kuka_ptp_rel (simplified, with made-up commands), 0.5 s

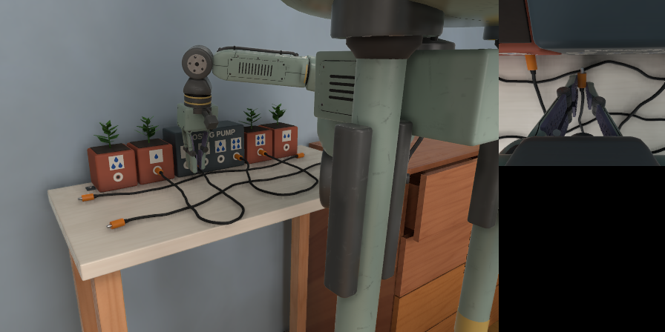R joints 53 106 -78 109 102 -92 60, 710 37 52, 14 1 -99, -2 -100 -1, 13. Torso joints 572. Base. Camera -136 432 315, 80 -52 -28, -55 -84 -1

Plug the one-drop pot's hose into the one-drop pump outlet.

PTP_REL {A1 -1.23, A2 -0.41, A3 -0.98, A4 -1.69, A5 -0.08, A6 -0.58, A7 -1.87}
GRIP(0.5)
